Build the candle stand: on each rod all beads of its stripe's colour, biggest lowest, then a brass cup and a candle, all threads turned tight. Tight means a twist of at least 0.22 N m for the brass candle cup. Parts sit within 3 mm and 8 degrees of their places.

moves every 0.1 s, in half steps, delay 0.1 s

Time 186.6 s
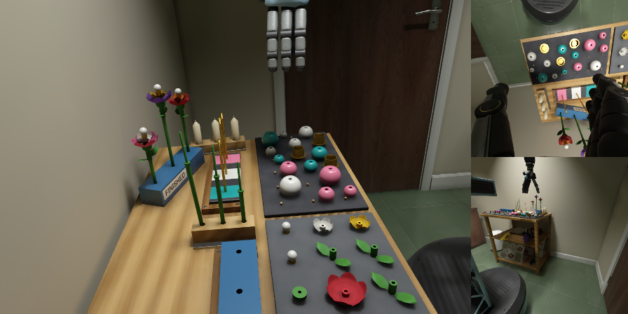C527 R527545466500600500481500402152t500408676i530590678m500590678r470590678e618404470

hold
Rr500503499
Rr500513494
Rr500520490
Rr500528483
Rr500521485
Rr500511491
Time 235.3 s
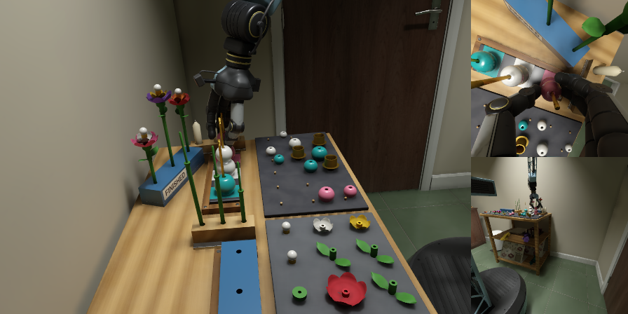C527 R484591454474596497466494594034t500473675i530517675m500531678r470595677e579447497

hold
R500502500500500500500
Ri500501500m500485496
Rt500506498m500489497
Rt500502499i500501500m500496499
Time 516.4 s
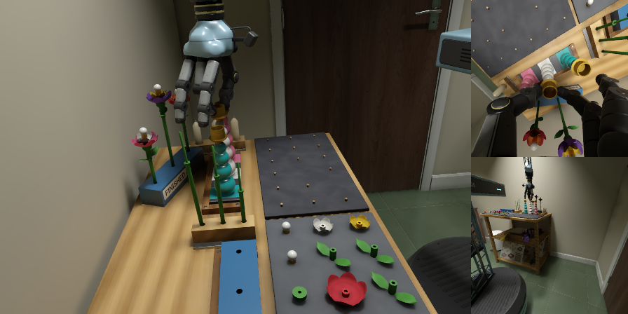C527 R484563435497600495437494423024t500475675i530595676m500523678r470594676e582441478

hold
hold
Rm500487496
Rt500503499m500494498
R502498501500498500500t500499500m500500499
Rm500501500
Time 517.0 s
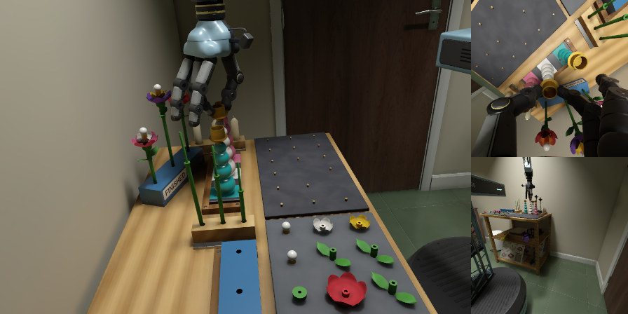C527 R484563435496600496432495427025t500475675i530595676m500524678r470594676e582440477

R500498500500498500500t500499500
R500498500500492500500t500499500m500500499
R500498500500462500500t500498500m500501500
R500500500500428500500t500496500m500503500
R499500502500410500500
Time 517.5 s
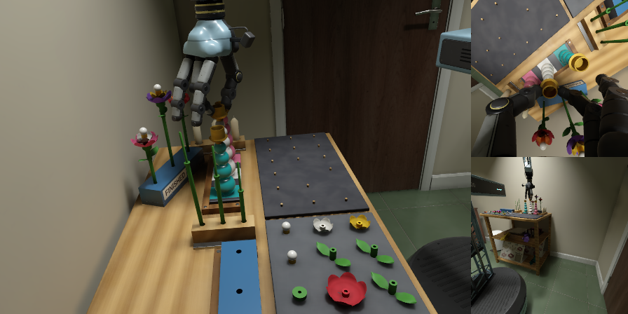C527 R484562435497600496447495415029t500473676i530595676m500526678r470594676e581442480

R499500502500408500500t500498500
R498500499500408500500t500499500i500515492r500514493
R500500500500408500500t500499500i500519489r500517491e489528526
R500500500500408500500i500519489r500517490
R498498499500408500500i500515489r500516489
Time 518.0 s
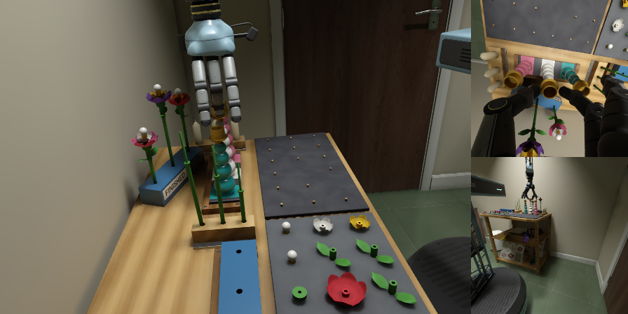C527 R483562435501600495529495404034t500470676i530609669m500528678r470608670e578450489

R498500499500408500500i500511491r500513490
R499502497500408500500i500508493r500510492
R501500498500408500500
R501500498500408500500
R501500498500408500500r500502499
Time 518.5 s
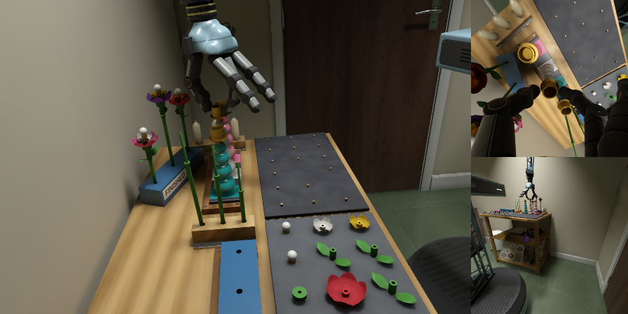C527 R483562435505600498591495458035t500470676i530624658m500528678r470623658e575459494

R499500497499408502500
R501500498500408500500
R501500498500408500500
R501500498502408501500
R503498499501410503500
